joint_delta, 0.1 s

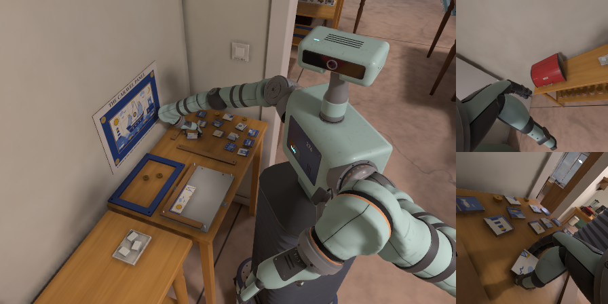R joints 39 56 -58 24 119 -117 -145, 290 -627 14, -7 -20 -98, -94 34 0, 47, tips 13 9 105, 18 68 106, 4 68 105. L joints -19 114 61 95 140 -106 55, 377 414 575, 0 0 -100, -100 0 0, 81, tips 13 10 103, 18 -89 104, 3 -90 105. Torso joints 333. Base. Camera 511 601 1092, -23 -68 -70, -95 31 0

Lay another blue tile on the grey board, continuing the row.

R487527505554514490531482t501521497i499488498m500493499 L501500500501500499501500 B500500500
